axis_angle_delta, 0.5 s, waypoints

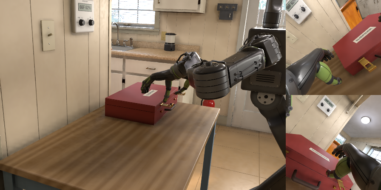R 427 -52 130, 72 0 -69, 69 0 72, 60, tips 14 9 124, 21 84 126, 4 84 126, -13 85 122, -28 87 110. L 431 197 148, 27 -4 -96, -95 13 -27, 78, tips 14 0 124, 21 -93 125, 4 -93 125, -13 -94 122, -28 -95 107. Base. Camera 75 1256 461, 35 -90 -27, -93 -38 4

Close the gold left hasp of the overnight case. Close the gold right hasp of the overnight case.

right position: 0.0 -3.9 0.8; rotation: 0.02 1.00 -0.05 8.5; gripper: 7.3; thumb: 0.0 -0.7 0.0; index: 0.0 0.7 0.0; middle: 0.0 0.6 0.0; ring: 0.0 0.6 0.0; little: 0.1 0.6 -0.1
left position: 0.2 -5.3 -0.4; rotation: -0.11 -0.99 -0.03 7.6; gripper: 8.0; thumb: 0.1 0.1 0.0; index: 0.0 -0.1 0.0; middle: 0.0 -0.1 0.0; ring: 0.0 0.1 0.0; little: 0.0 -0.1 0.0
base: 0.0 0.0 0.0
